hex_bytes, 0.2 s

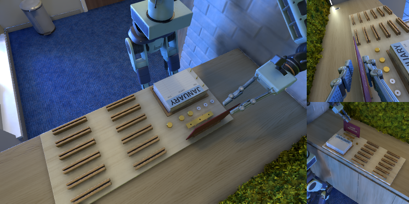R 289 486 263, -74 54 -40, -48 -1 88, 26. Base. Camera 687, 2 87 49, 100 -3 0

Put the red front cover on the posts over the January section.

7E47E681281F7FD819CFC800800800
